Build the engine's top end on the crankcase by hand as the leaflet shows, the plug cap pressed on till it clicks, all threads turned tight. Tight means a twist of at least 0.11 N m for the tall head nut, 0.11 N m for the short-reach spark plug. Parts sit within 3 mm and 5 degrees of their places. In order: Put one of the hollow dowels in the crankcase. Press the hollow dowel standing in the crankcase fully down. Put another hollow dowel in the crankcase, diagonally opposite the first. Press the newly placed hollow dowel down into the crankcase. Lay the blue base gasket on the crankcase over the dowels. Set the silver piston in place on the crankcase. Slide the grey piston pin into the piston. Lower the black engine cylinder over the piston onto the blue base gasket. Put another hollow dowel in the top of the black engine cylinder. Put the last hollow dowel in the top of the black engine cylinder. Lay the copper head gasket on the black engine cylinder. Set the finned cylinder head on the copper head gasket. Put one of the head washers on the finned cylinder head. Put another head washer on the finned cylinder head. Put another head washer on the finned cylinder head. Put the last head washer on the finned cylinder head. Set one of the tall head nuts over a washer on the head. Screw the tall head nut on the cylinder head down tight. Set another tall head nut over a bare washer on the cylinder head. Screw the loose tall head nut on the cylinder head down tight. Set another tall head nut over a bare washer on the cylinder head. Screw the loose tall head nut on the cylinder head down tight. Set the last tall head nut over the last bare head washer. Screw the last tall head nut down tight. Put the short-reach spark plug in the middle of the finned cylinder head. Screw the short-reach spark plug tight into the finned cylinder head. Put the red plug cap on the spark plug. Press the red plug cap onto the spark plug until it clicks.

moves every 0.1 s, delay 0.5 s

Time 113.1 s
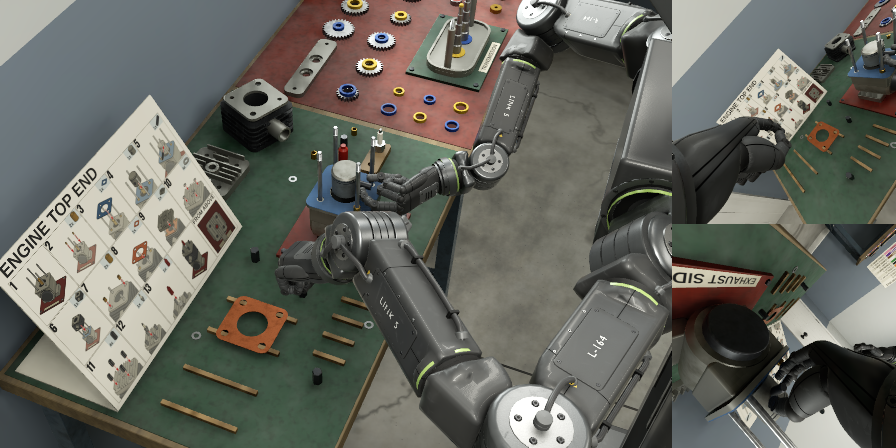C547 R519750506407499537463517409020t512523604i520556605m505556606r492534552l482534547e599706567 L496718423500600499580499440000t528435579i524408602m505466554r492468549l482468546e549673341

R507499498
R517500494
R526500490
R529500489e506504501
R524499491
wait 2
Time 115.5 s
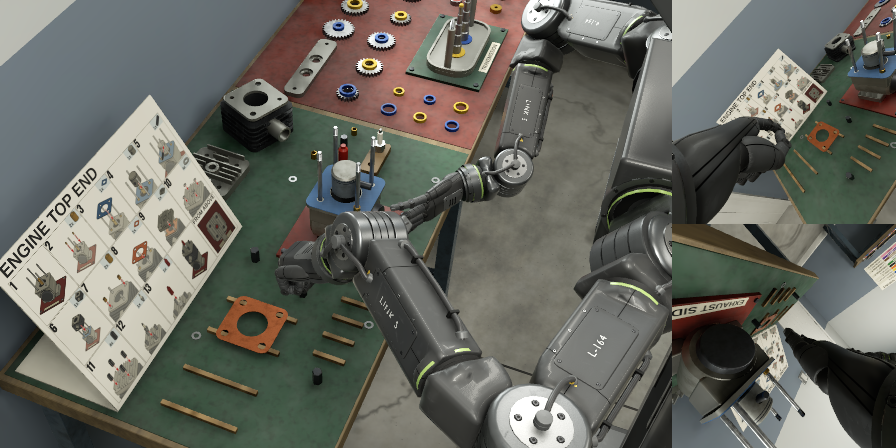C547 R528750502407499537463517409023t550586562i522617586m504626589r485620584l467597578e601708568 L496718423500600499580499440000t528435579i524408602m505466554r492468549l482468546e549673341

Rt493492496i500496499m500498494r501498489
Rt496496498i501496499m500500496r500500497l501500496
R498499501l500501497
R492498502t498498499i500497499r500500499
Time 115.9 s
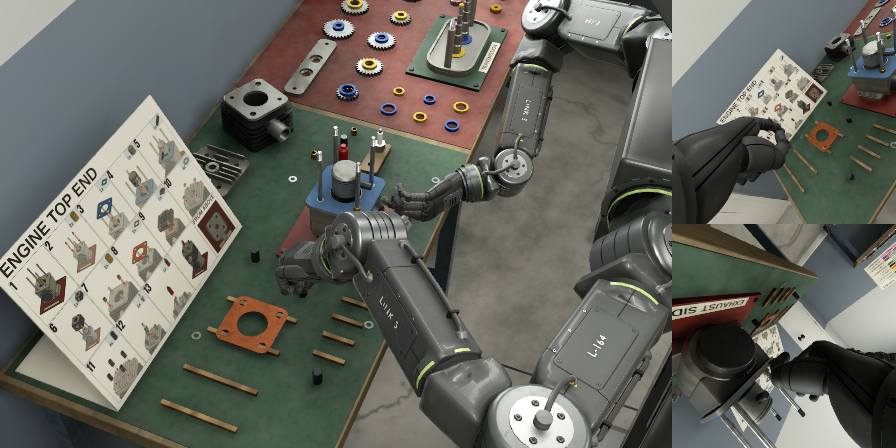C547 R528750503407499537463517409000t531553573i514550607m505539576r491538576l476538573e601708568 L496718423500600499580499440000t528435579i524408602m505466554r492468549l482468546e549673341

R487497503m500500499
R485496504
R488497504i500499500
hold
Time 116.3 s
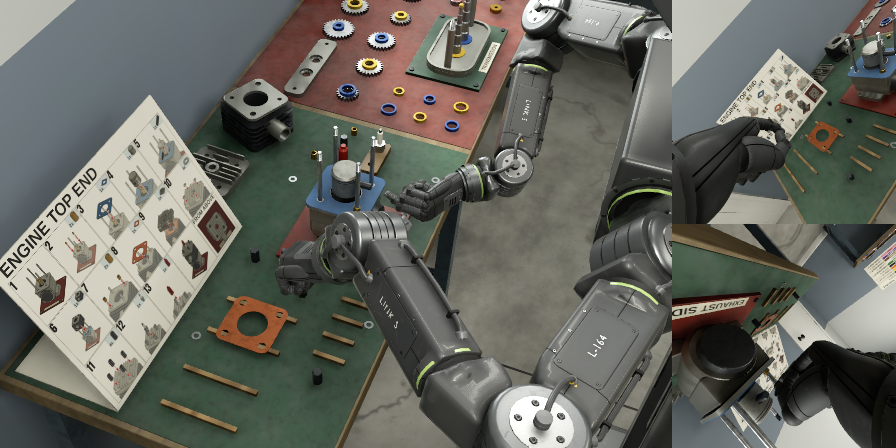C547 R528750503407499537463517409000t519539568i514542605m505536564r492534556l481532552e601708568 L496718423500600499580499440000t528435579i524408602m505466554r492468549l482468546e549673341

R498499501i500500501
hold
hold
R500499501
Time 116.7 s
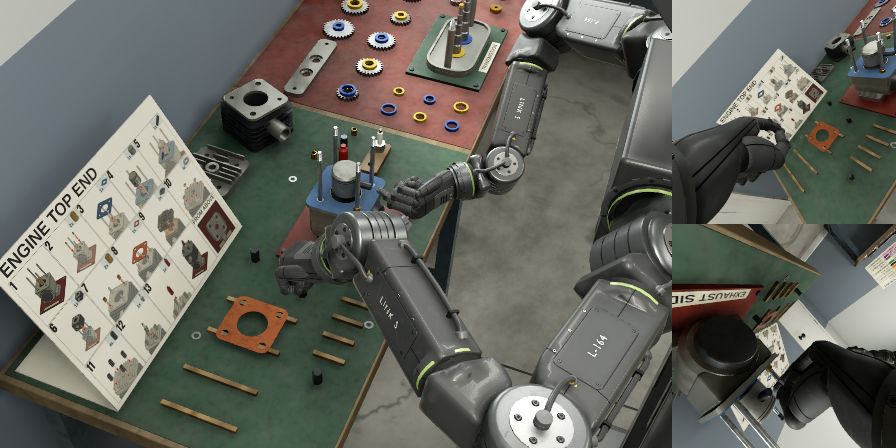C547 R524750503407499537463517409000t518537567i514540604m505537562r492534555l481533550e600707567 L496718423500600499580499440000t528435579i524408602m505466554r492468549l482468546e549673341

R498499502
R496499503
R494500503
R494500503
R494500503
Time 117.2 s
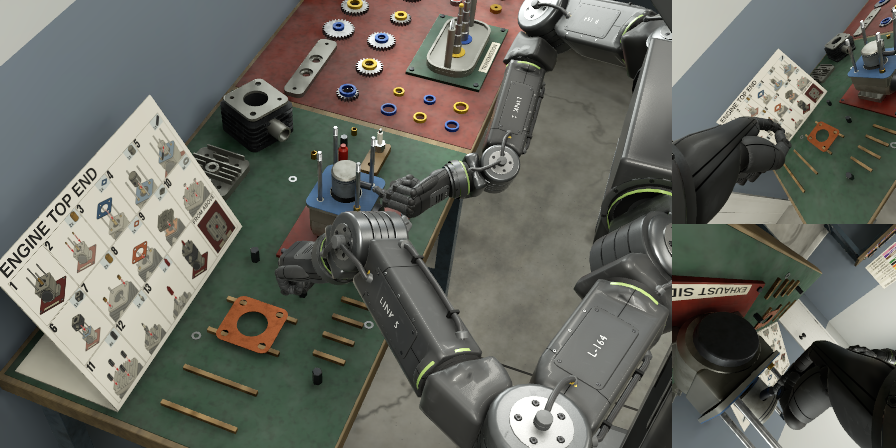C547 R523749504407499537463517409000t518537567i515539604m505537562r492534555l481533550e599707567 L496718423500600499580499440000t528435579i524408602m505466554r492468549l482468546e549673341

R494499503
R494499503
R495499503
R495499502
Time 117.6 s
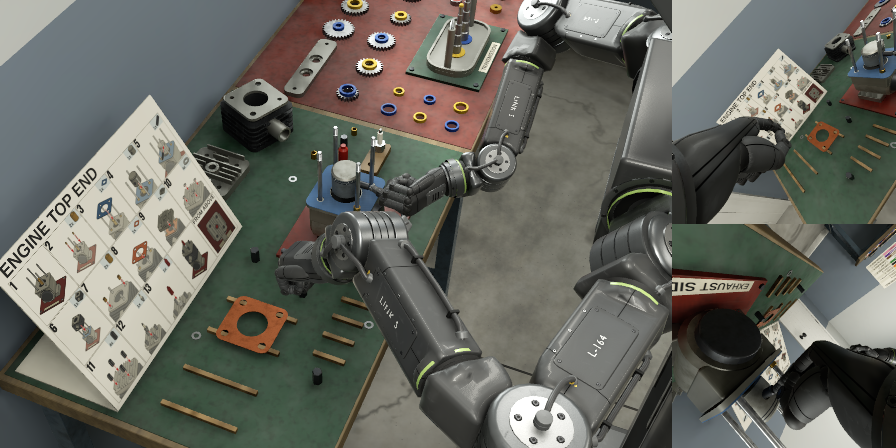C547 R521749505407499537463517409000t518537567i515539604m505537562r492534555l481533550e599707567 L496718423500600499580499440000t528435579i524408602m505466554r492468549l482468546e549673341

R496499502
hold
R499500501
hold
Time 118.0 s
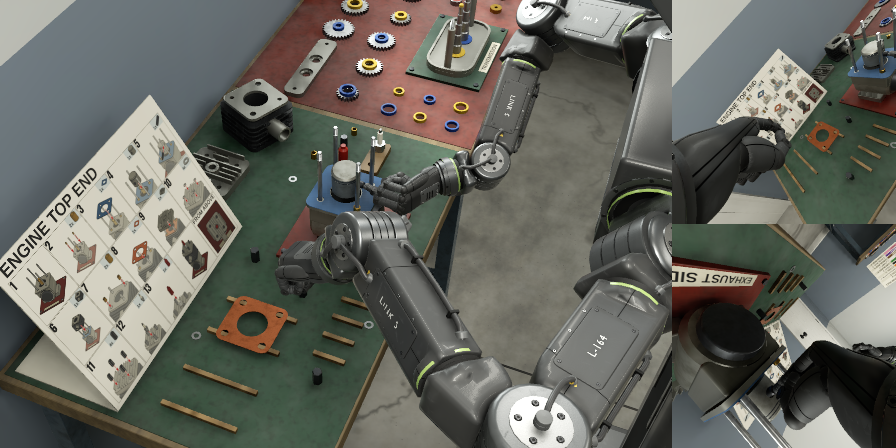C547 R519749505407499537463517409000t518537567i515539604m505537562r492534555l481533550e598706567 L496718423500600499580499440000t528435579i524408602m505466554r492468549l482468546e549673341

hold
hold
R512499496e501499501
R523498492e504501501
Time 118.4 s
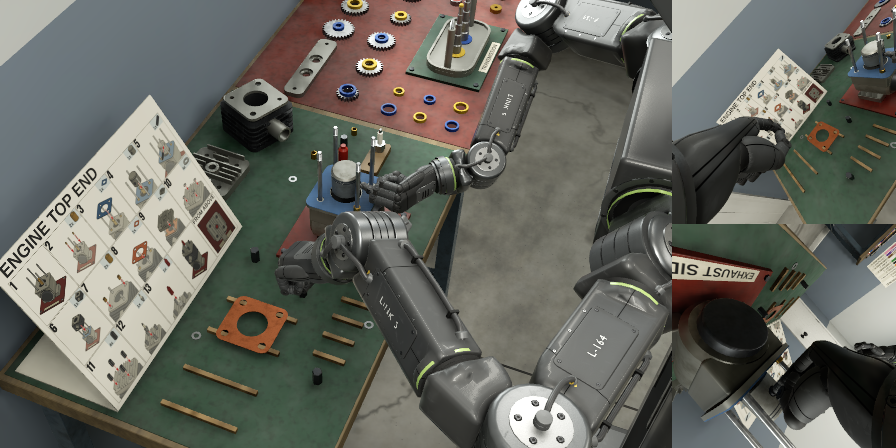C547 R517749506407499537463517409000t518537567i515539604m505537562r492534555l481533550e598706567 L496718423500600499580499440000t528435579i524408602m505466554r492468549l482468546e549673341

R529498489
R528499489
R520499493
hold
R505500499
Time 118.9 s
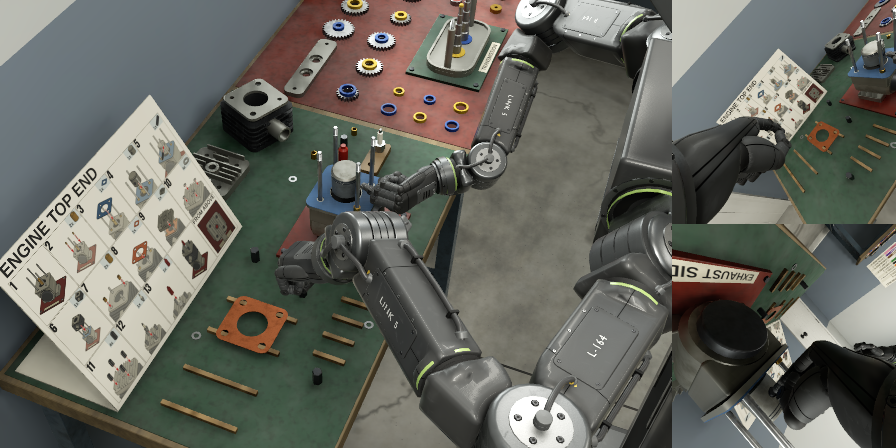C547 R518749505407499537463517409000t518537567i515539604m505537562r492534555l481533550e598706567 L496718423500600499580499440000t528435579i524408602m505466554r492468549l482468546e549673341

hold
hold
hold
R492499503
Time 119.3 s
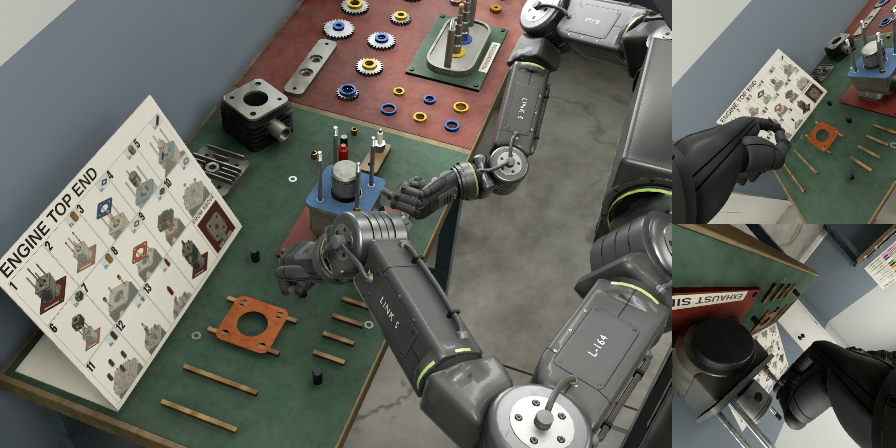C547 R526749502407499537463517409000t518537567i515539604m505537562r492534555l481533550e600707567 L497718422500600499580499440000t528435579i524408602m505466554r492468549l482468546e549673341

R483499507
R478499510
R478500510
R485500507
hold
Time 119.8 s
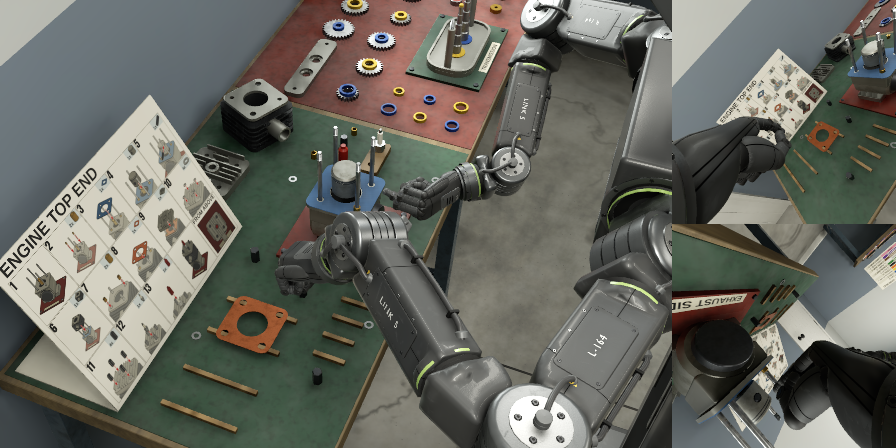C547 R527749502407499537463517409000t518537567i515539604m505537562r492534555l481533550e601708567 L496718423500600499580499440000t528435579i524408602m505466554r492468549l482468546e549673341

hold
hold
hold
R500499501e496497499
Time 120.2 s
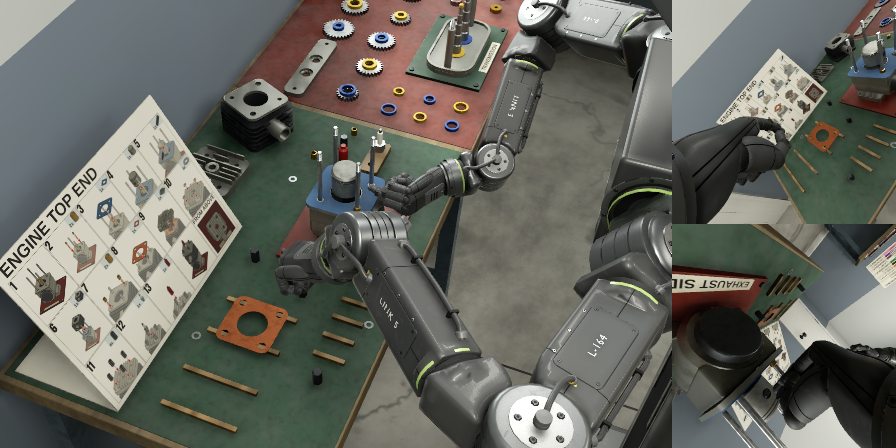C547 R520749505407499537463517409000t518537567i515539604m505537562r492534555l481533550e599707567 L496718423500600499580499440000t528435579i524408602m505466554r492468549l482468546e549673341

R499499501
R497499502
R497500502
R497499502
R497499502
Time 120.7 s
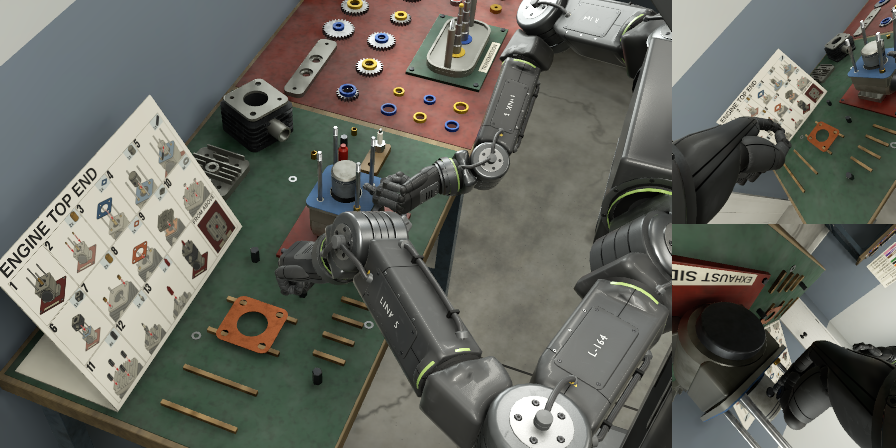C547 R519749505407499537463517409000t518537567i515539604m505537562r492534555l481533550e599706567 L496718423500600499580499440000t528435579i524408602m505466554r492468549l482468546e549673341

R497499502
hold
hold
hold
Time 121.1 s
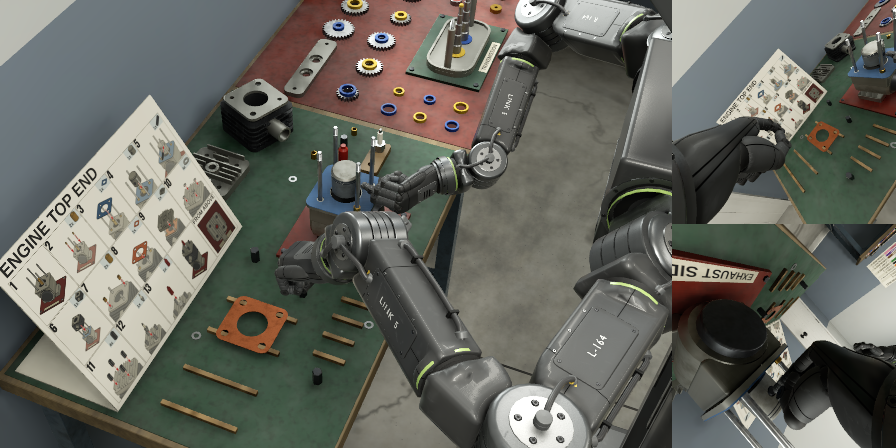C547 R517749506407499537463517409000t518537567i515539604m505537562r492534555l481533550e598705567 L496718423500600499580499440000t528435579i524408602m505466554r492468549l482468546e549673341

hold
R508500498
R515500495
R523500492
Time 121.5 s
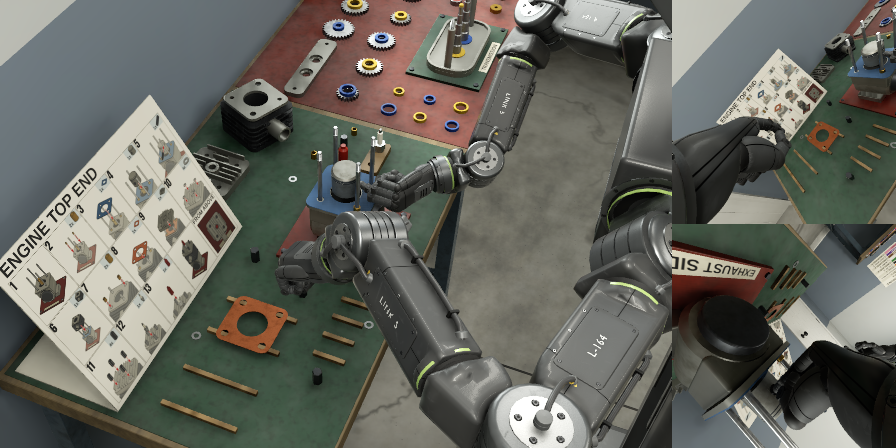C547 R516749506407499537463517409000t518537567i515539604m505537562r492534555l481533550e597705567 L496718423500600499580499440000t528435579i524408602m505466554r492468549l482468546e549673341

R526500490
R525499490
R520499492e503503500
hold
R506500498
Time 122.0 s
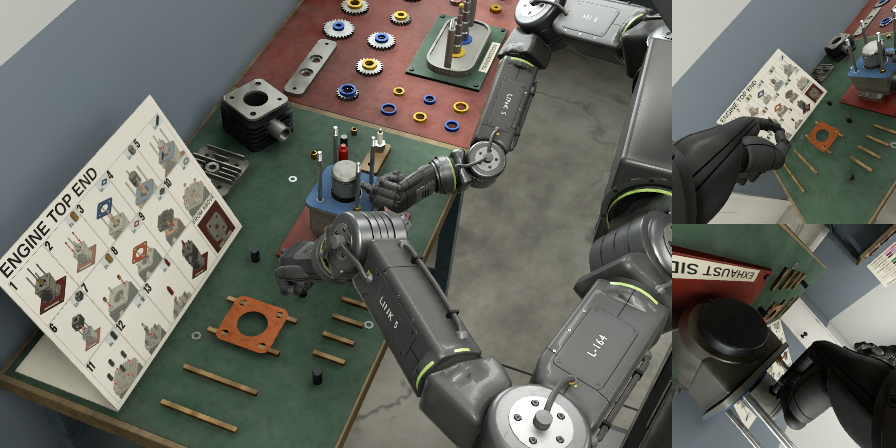C547 R518749506407499537463517409000t518537567i515539604m505537562r492534555l481533550e598706567 L496718423500600499580499440000t528435579i524408602m505466554r492468549l482468546e549673341

hold
hold
R502499500
hold
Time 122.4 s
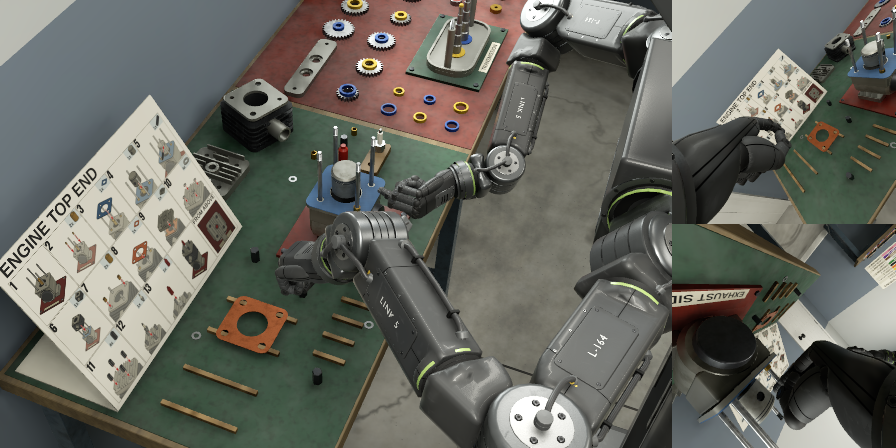C547 R525749503407499537463517409000t518537567i515539604m505537562r492534555l481533550e600708567 L496718423500600499580499440000t528435579i524408602m505466554r492468549l482468546e549673341

R501493500
R501483500
R501468500
R501454500e502475510
R501444501e502468511
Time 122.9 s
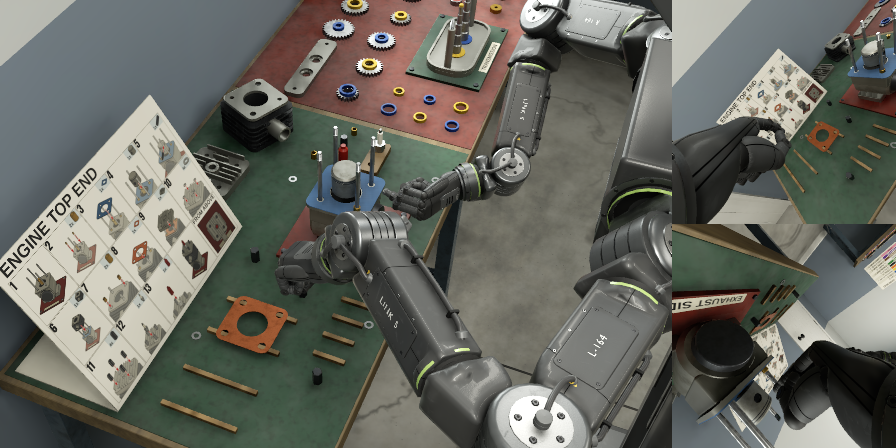C547 R527749502407499537463517409000t518537567i515539604m505537562r492534555l481533550e600708567 L496718423500600499580499440000t528435579i524408602m505466554r492468549l482468546e549673341

R501440501e501464510
R501445500
R502456500
R502470500500500500500
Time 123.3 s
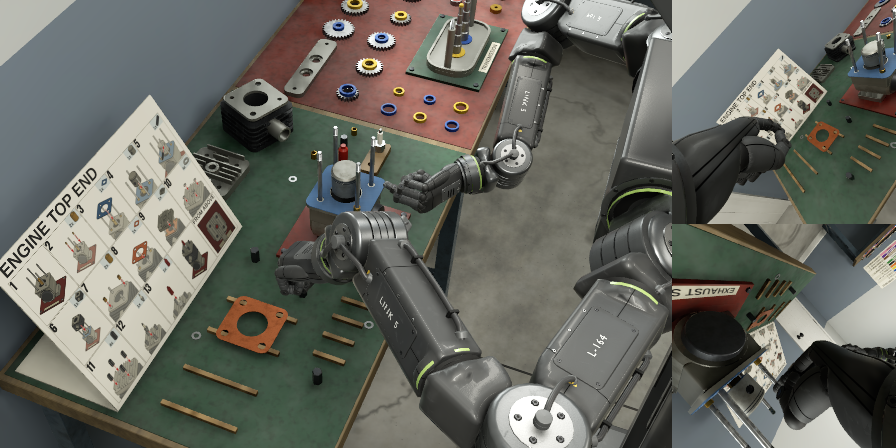C547 R527743502407500537463517409000t518537567i515539604m505537562r492534555l481533550e601705568 L496718423500600499580499440000t528435579i524408602m505466554r492468549l482468546e549673341

hold
R501493500
hold
hold
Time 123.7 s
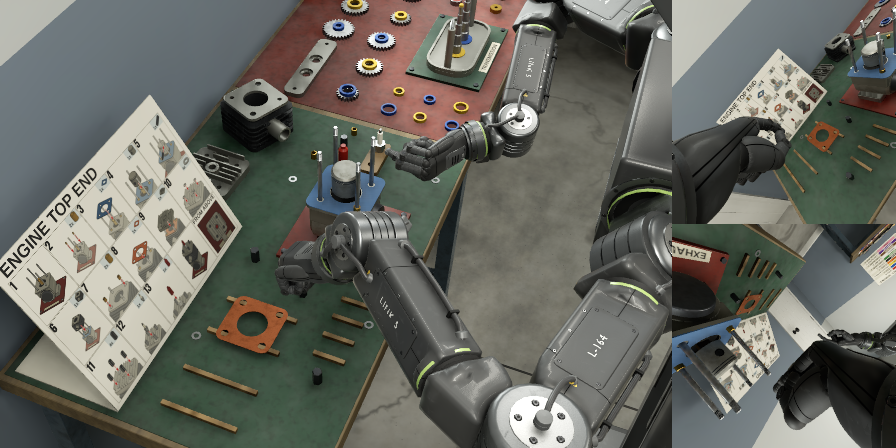C547 R527725502407500537463517409000t518537567i515539604m505537562r492534555l481533550e601695572 L496718423500600499580499440000t528435579i524408602m505466554r492468549l482468546e549673341

hold
B503500500
B510500500
B521500500
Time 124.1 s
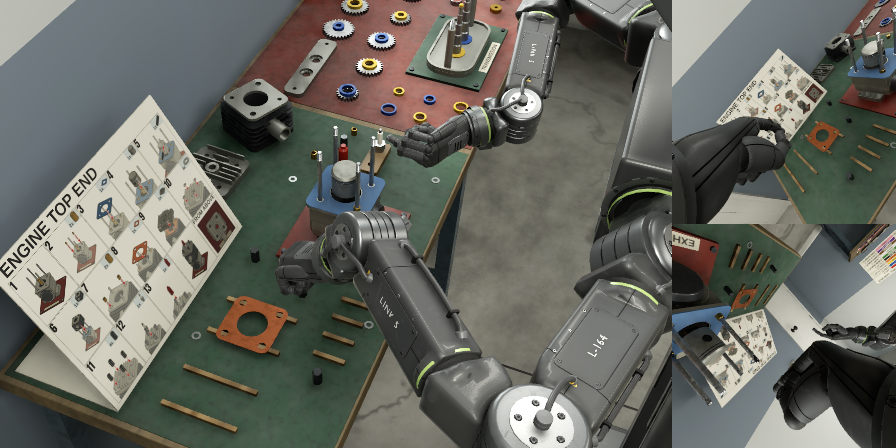C547 R527719502407500537463517409000t518537567i515539604m505537562r492534555l481533550e602691573 L496718423500600499580499440000t528435579i524408602m505466554r492468549l482468546e549673341

L498501501500500500500 B532499500
L497501502 B542499500
B548499500
B551499499
B552499499
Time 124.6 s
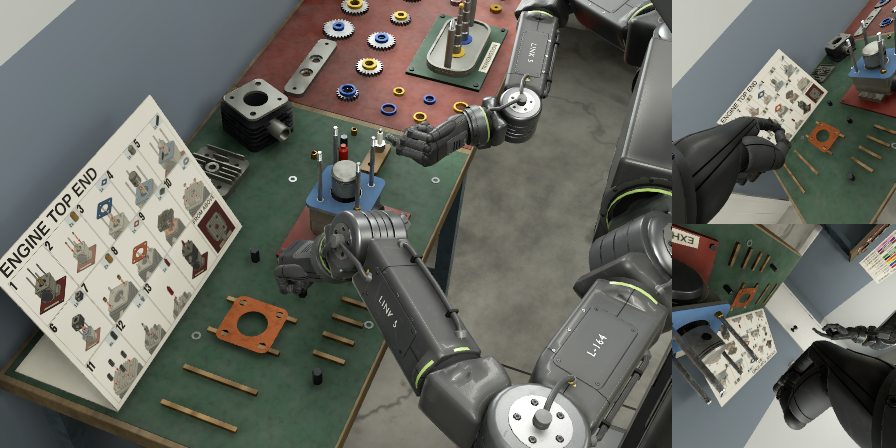C547 R526719503407499537463517409000t518537567i515539604m505537562r492534555l481533550e600691573 L496717423500600500580500440000t528435579i524408602m505466554r492468549l482468546e548673342

B551499500
B547499500
B540499500
B531500500
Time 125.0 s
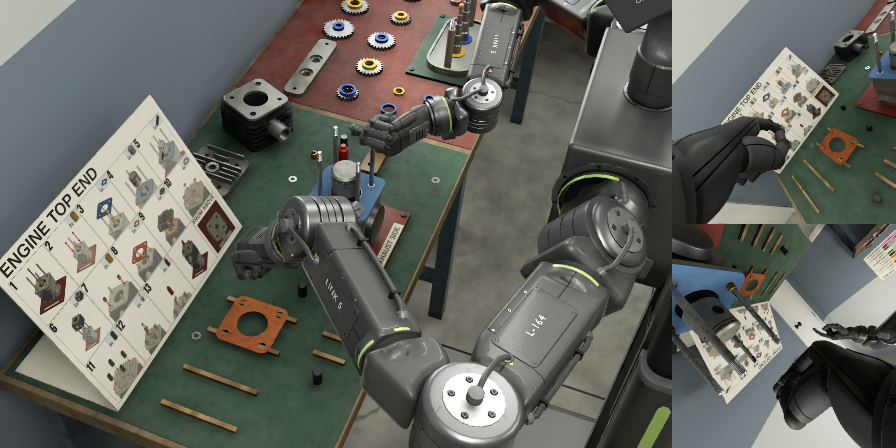C547 R510719509407500537463517409000t518537567i515539604m505537562r492534555l481533550e585691580 L479718430500600500580500440000t528435579i524408602m505466554r492468549l482468546e532673349

B520500500
B509500499
hold
hold
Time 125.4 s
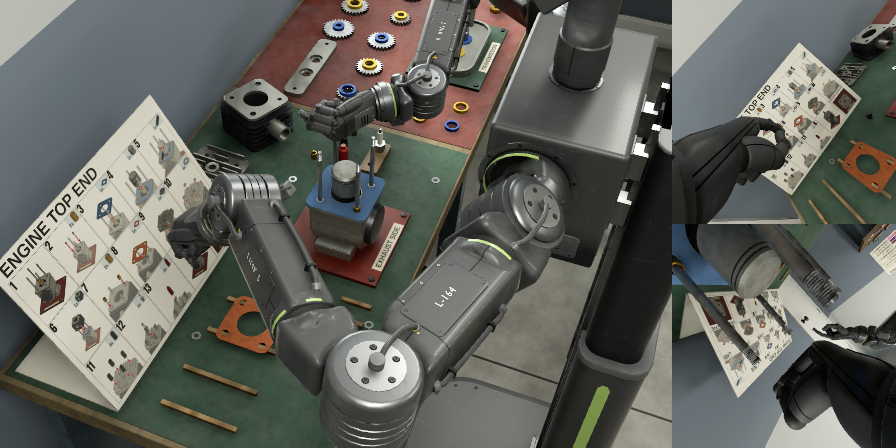C547 R489720518407500537463517409000t518537567i515539604m505537562r492534555l481533550e564691588 L458718439500600500580499440000t528435579i524408602m505466554r492468549l482468546e512673357

hold
hold
hold
hold
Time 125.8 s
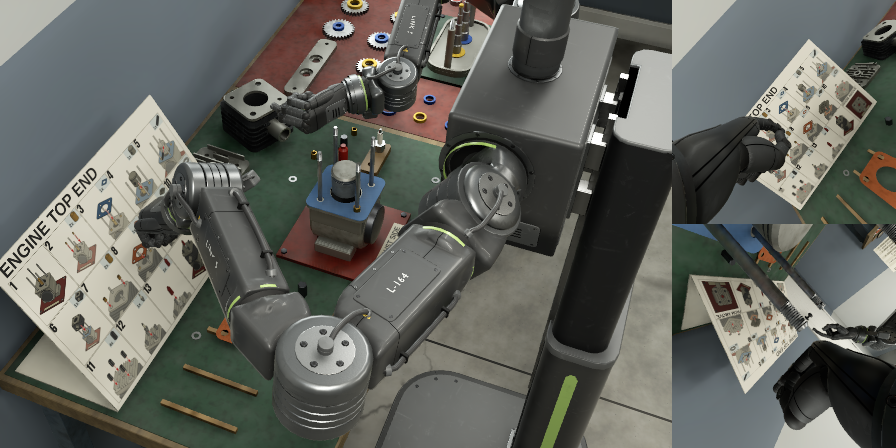C547 R480720522407500537463517409000t518537567i515539604m505537562r492534555l481533550e556691592 L449718442500600500580499440000t528435579i524408602m505466554r492468549l482468546e503673360

hold
hold
hold
hold
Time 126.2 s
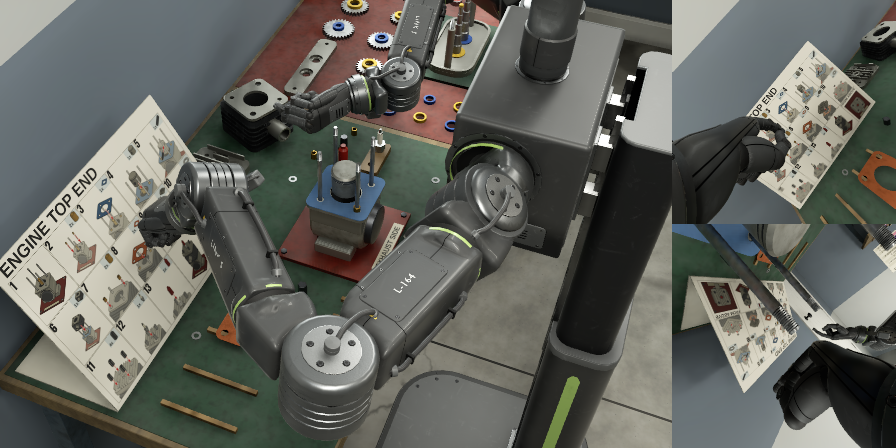C547 R481719522407500537463517409000t518537567i515539604m505537562r492534555l481533550e556691592 L450717442500600500580500440000t528435579i524408602m505466554r492468549l482468546e503673361

hold
Rt500500505i499506502m500500502
Rt498496520i498521504m499502515r500499508l501499503
Rt496478534i501536502m498515532r499506530l501497517
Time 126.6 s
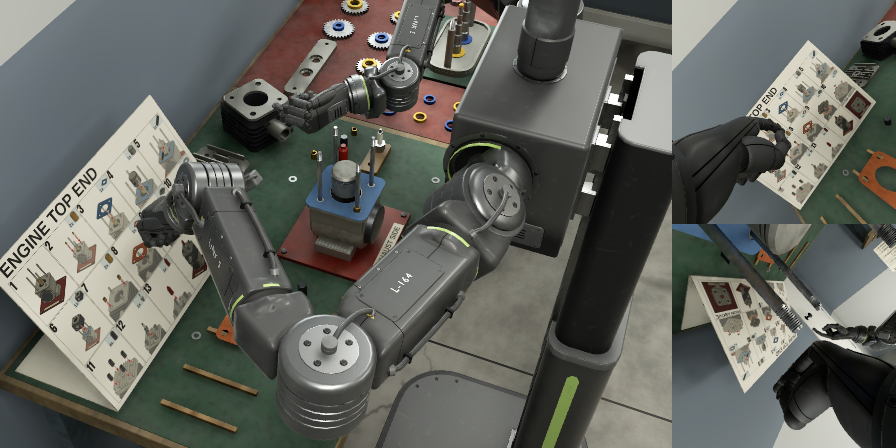C547 R481719522407500537463517409000t518537567i515539604m505537562r492534555l481533550e556691592 L450718442500600500580500440000t528435579i524408602m505466554r492468549l482468546e503673361

Rt496459530i503540498m498543538r498528544l498516537
Rt497458516i502527497m499546527r498550536l493544535
Ri503518496r499546516l493554517
Rt499488498m500517500r500527503l498536500
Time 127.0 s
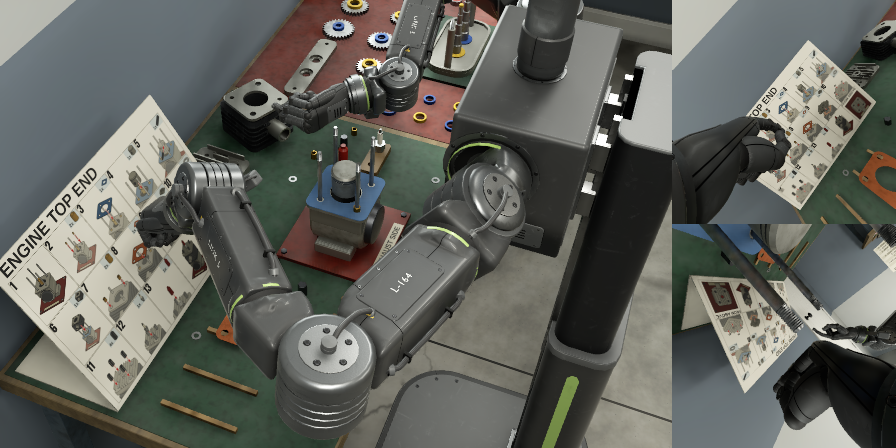C547 R480719522407500537463517409000t518537568i514541605m505537563r492534555l481533550e556691592 L450718442500600500580500440000t528435579i524408602m505466554r492468549l482468546e503673361

Rr500514498l501517494
Rl501507496
Rt500505501i500498501m500499500r500501499l500498501
R500500503498502499500t500511501i500493501m500493500r500493500l500492504
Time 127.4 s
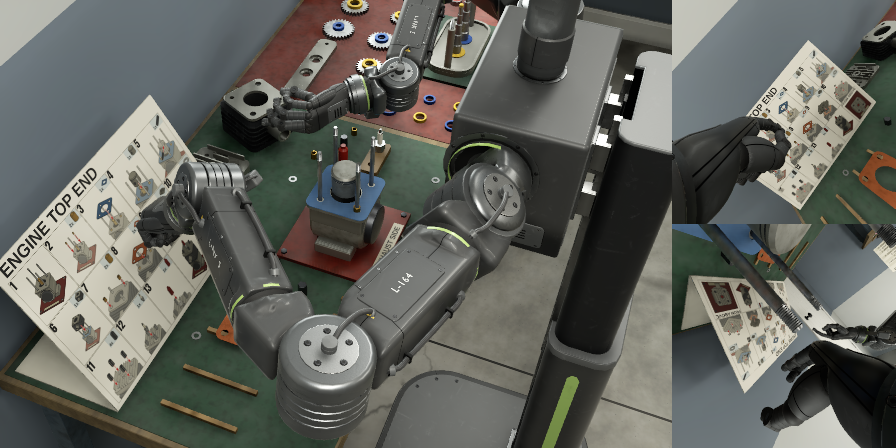C547 R480719522407500537463517409062t514501605i516580607m503572605r490559601l479548588e556691592 L450718442500600500580500440000t528435579i524408602m505466554r492468549l482468546e503673361

R499501507495505498500t500514501i500488501m500488500r500488500l500491504
R497502512491509497500t500507500i500489500m500489500r500488500l500496502
R495503516488513496500t500504500i500498499m500495500r500496500l500497501
R494503520486516495500t500502500i500498500m500496500r500496500
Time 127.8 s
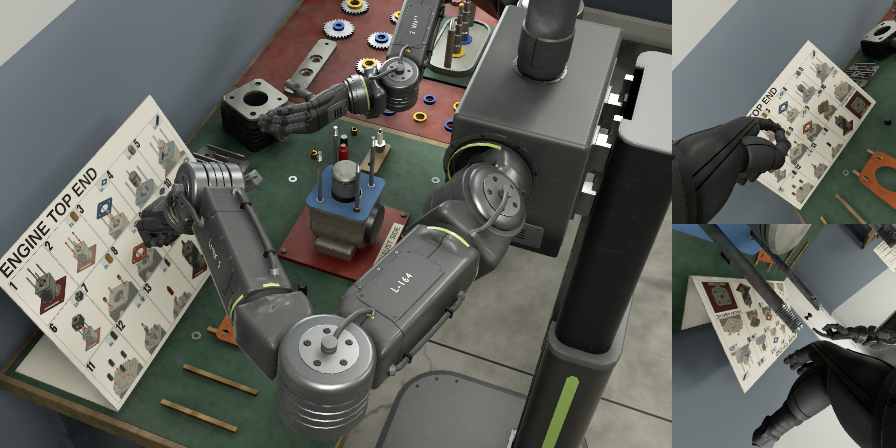C547 R480719522407500537463517409080t513490603i518588605m503589605r489589602l476586587e556691592 L450718442500600500580500440000t528435579i524408602m505466554r492468549l482468546e503673361

R493503521485517494500t500508500m500498500
R493503522485517494500t500501500i500499500m500499500r500499500
R492503522485517494500t500505500i500498500m500498500r500499500
R492504523485517494500t500497500i500499500m500499500
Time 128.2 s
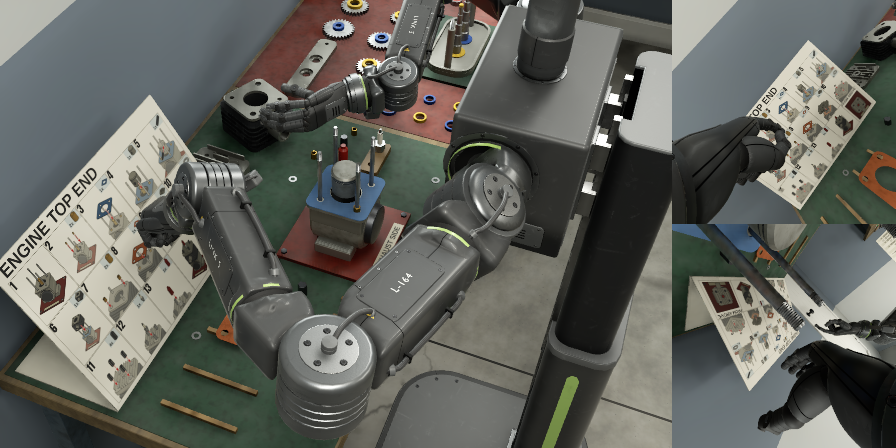C547 R480720524409503542459514410061t513503605i517576606m503578605r490578602l476577591e556691592 L450718442500600500580500440000t528435579i524408602m505466554r492468549l482468546e503673361

R492504523484517494500e496497499
R493504523484518494500
R493504523484518494500
R493505522484517494500
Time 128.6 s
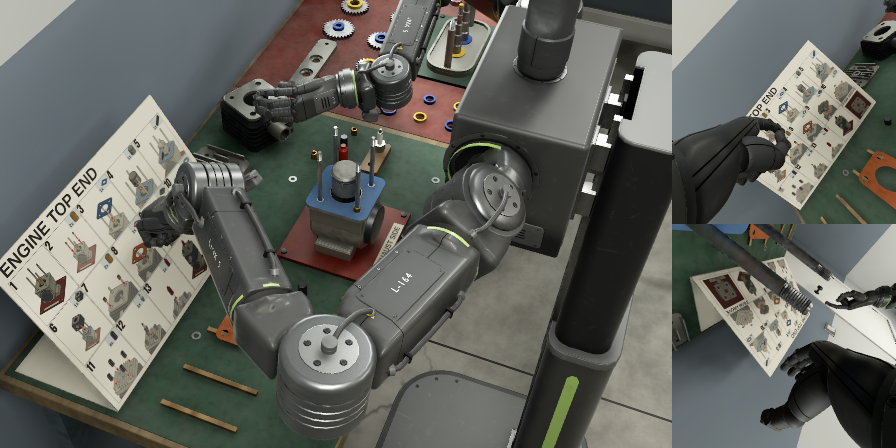C547 R477721531419517556444503417054t513508605i517574606m503575605r490575602l476576591e555693592 L450718442500600500580500440000t528435579i524408602m505466554r492468549l482468546e503673361

R492507522485517494500
R492509522485517494500
R492510521484517494500
R493510521484517494500
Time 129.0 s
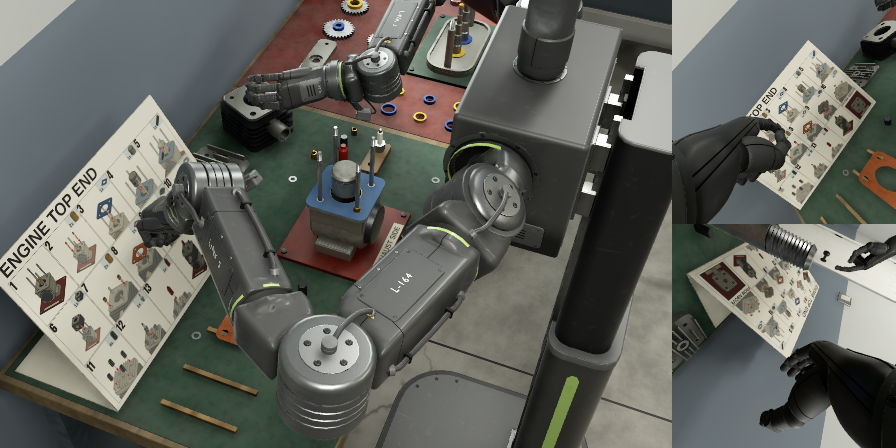C547 R475724539432533566429494430055t513505605i517573606m503574605r490574602l476576591e554692591 L450718442500600500580500440000t528435579i524408602m505466554r492468549l482468546e503673361

R493510521484517494500
R493510522485518494500
R493510522485518494500
R493510522485517494500
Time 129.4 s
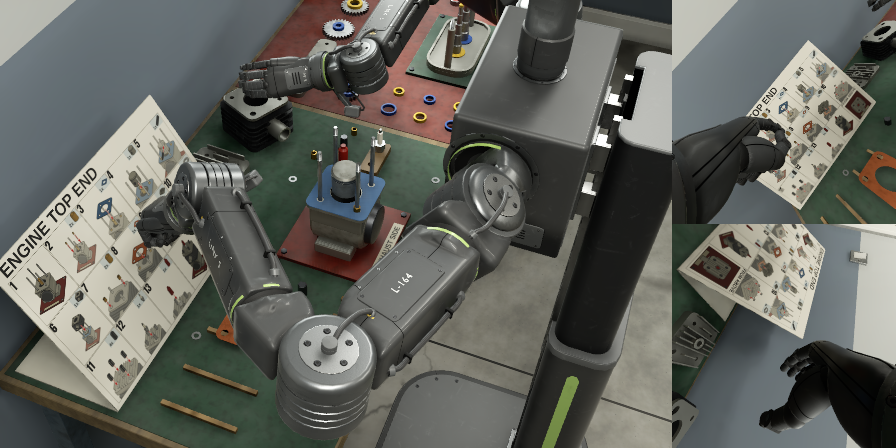C547 R472726546449549570416489447056t513505605i517573606m503574605r490574602l476576591e553693591 L450718442500600500580500440000t528435579i524408602m505466554r492468549l482468546e503673361

R492510522484517495500e496499498
R492511523484517495500
R493511523484517495500e495496498
R493511523484517494500e493491498
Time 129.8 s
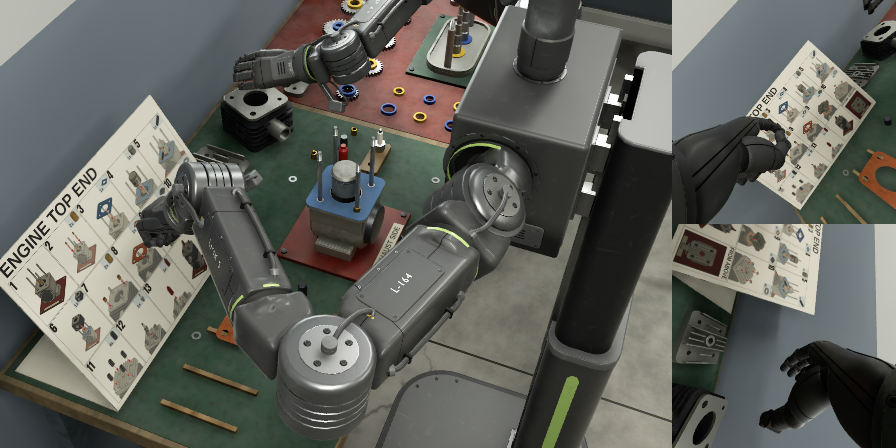C547 R470731553467565568407487467056t513505605i517573606m503574605r490574602l476576591e552694590 L450718442500600500580500440000t528435579i524408602m505466554r492468549l482468546e503673361

R493510523485517494500e492488498
R493510523485517494500e492486498
R493511523485517494500e491487497
R493511523484517494500e491486497
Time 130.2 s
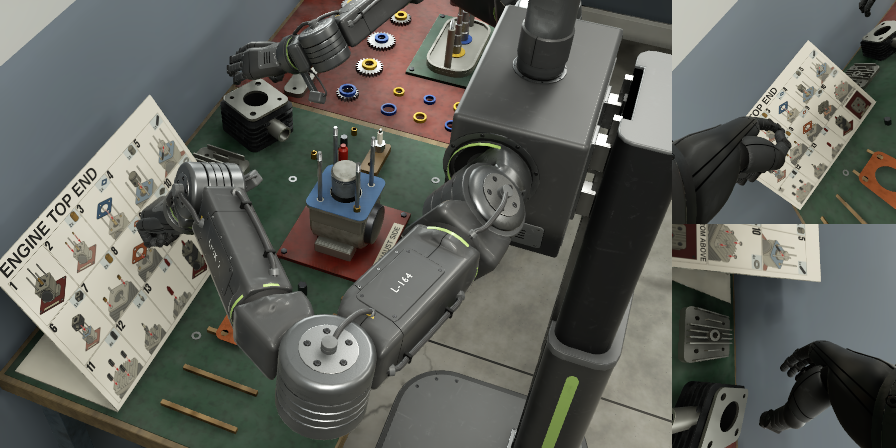C547 R468735560485578560401490488056t513505605i517573606m503574605r490574602l476576591e551694589 L450718442500600500580500440000t528435579i524408602m505466554r492468549l482468546e503673361

R493511524484517494500
R493510524484518495500
R493510524485518495500
R493512524485517495500
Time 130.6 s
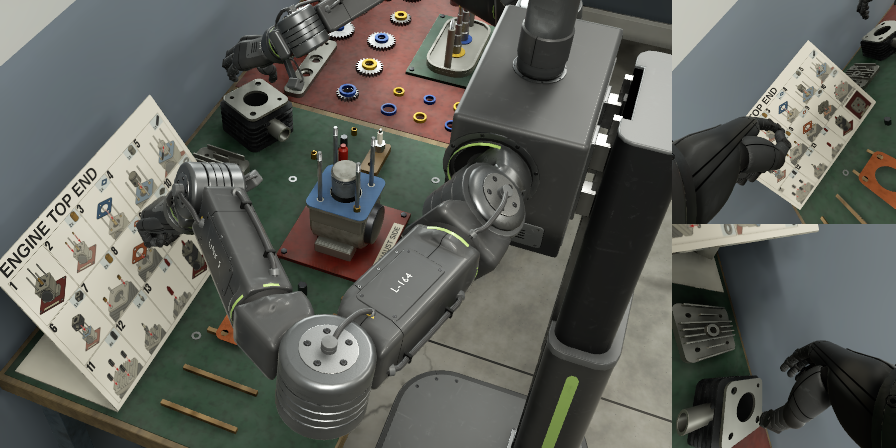C547 R466739567501588547400497509056t513505605i517573606m503574605r490574602l476576591e549691589 L450718442500600500580500440000t528435579i524408602m505466554r492468549l482468546e503673361

R494512524485517494500
R494512524484517494500
R494513524485517494500
R494512524485517495500
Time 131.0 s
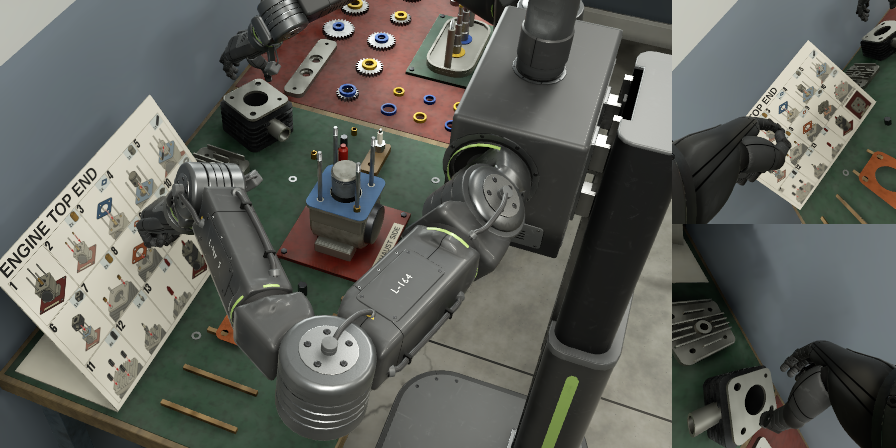C547 R464743573514594531403506525056t513505605i517573606m503574605r490574602l476576591e547688588 L450718442500600500580500440000t528435579i524408602m505466554r492468549l482468546e503673361

R494513524485517495500
R494513523485517495500
R495513522486516495500
R497516517489512496500
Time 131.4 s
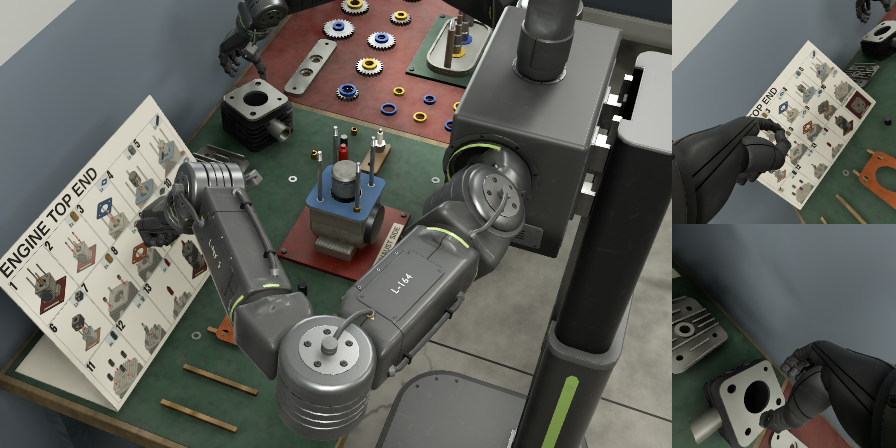C547 R461747581525596511411518542056t513505605i517573606m503574605r490574602l476576591e543690586 L450718442500600500580500440000t528435579i524408602m505466554r492468549l482468546e503673361

R499519511493508497500
R501516505
R501509502
hold
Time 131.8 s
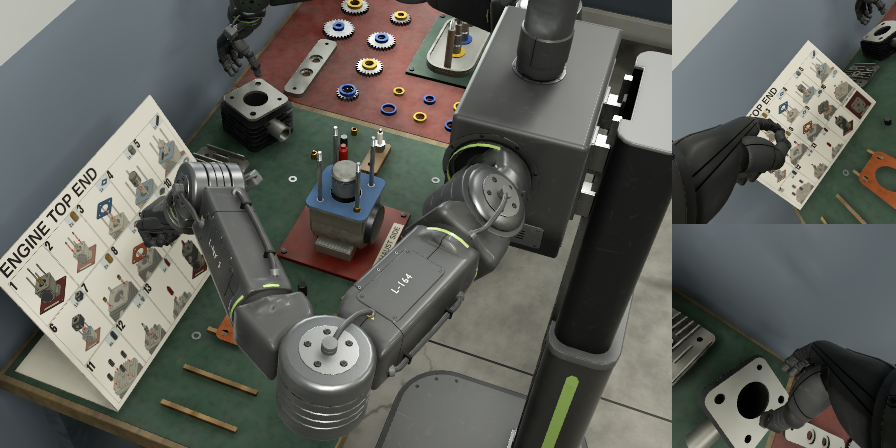C547 R459752589532594485424535555056t513505605i517573606m503574605r490574602l476576591e538692581 L450718442500600500580500440000t528435579i524408602m505466554r492468549l482468546e503673361

hold
hold
hold
hold
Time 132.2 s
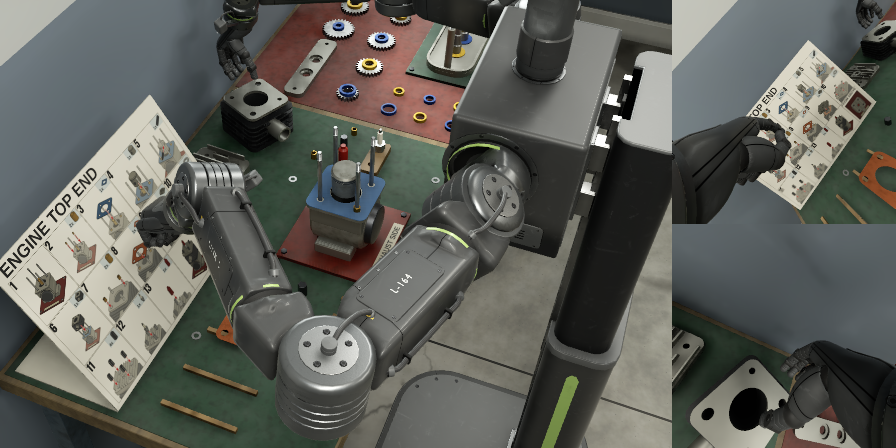C547 R457757593533590472432544559056t513505605i517573606m503574605r490574602l476576591e532695575 L450718442500600500580500440000t528435579i524408602m505466554r492468549l482468546e503673361

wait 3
R502507500500501501500
R502514500
R502519500
R502519500
R502518499
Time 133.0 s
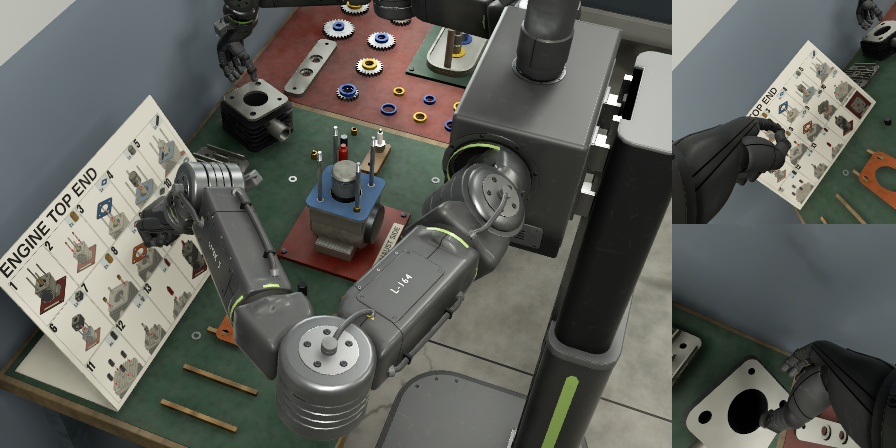C547 R457758593533590472432544559056t513505605i517573606m503574605r490574602l476576591e532696575 L450718442500600500580500440000t528435579i524408602m505466554r492468549l482468546e503673361

R502517499
R502517499
R502516500
R502511500
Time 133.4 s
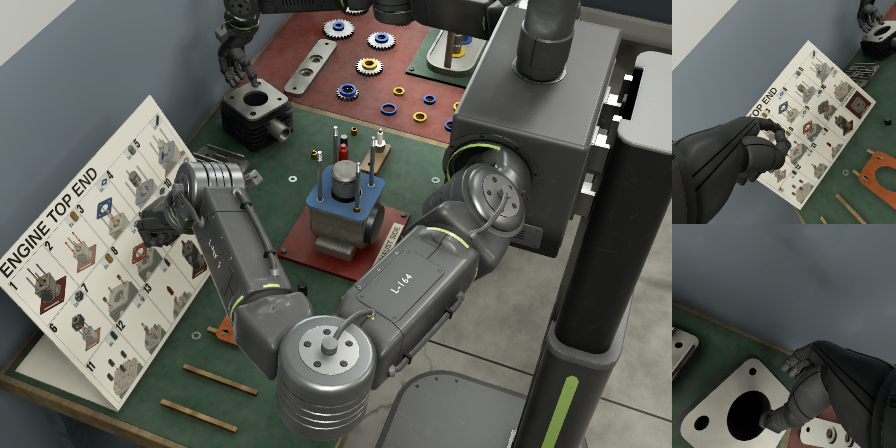C547 R457762593532590471432543560056t513505605i517573606m503574605r490574602l476576591e531698574 L450718442500600500580500440000t528435579i524408602m505466554r492468549l482468546e503673361

hold
R502501499
hold
hold
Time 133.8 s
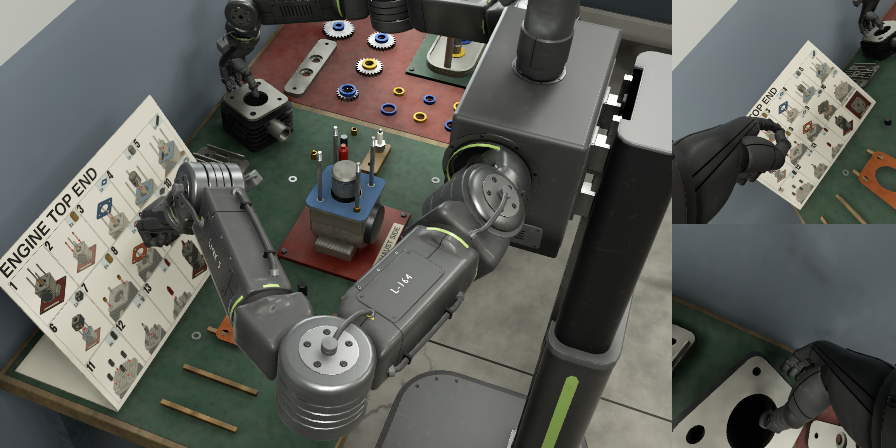C547 R457769593532590471433543560056t513505605i517573606m503574605r490574602l476576591e530701572 L450718442500600500580500440000t528435579i524408602m505466554r492468549l482468546e503673361

hold
hold
hold
hold
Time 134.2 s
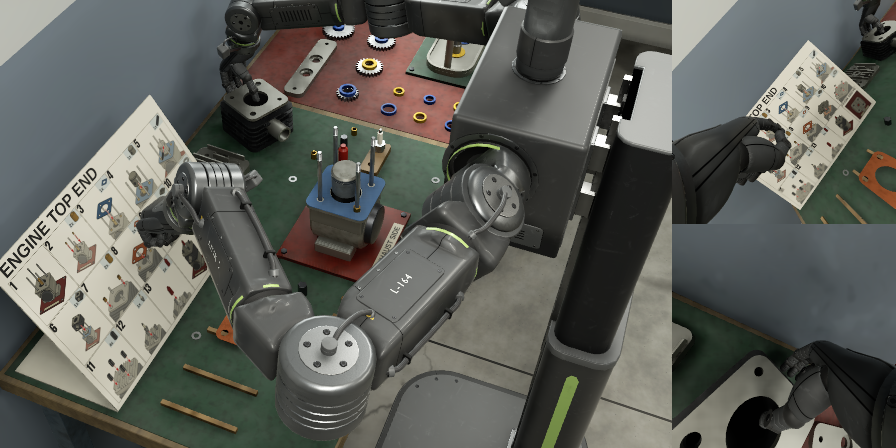C547 R457771593532590471432543560056t513505605i517573606m503574605r490574602l476576591e529702570 L450718442500600500580500440000t528435579i524408602m505466554r492468549l482468546e503673361

hold
R502498499t500504500i500497500m500495500r500495500l501494500
hold
Rm500495500r500495500l500495500
Rt500504500i500497500m500495500r500495500l500495500
Ri500497500m500495500r500495500l500495500
Rt500504500i500496500m500495500r500495500l500495500
Rt500504500i500495500m500494500r500495500l500495500
Rt500504500i500494500m500495500r500495500l500495500
